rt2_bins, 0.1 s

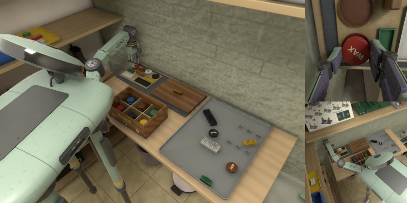R 875 147 52, 0 0 -100, -95 30 0, 45. Base. Camera -213 -560 864, 64 35 -69, 41 -91 -8

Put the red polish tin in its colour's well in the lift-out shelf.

0 128 129 127 128 128 128 177 128 128 128
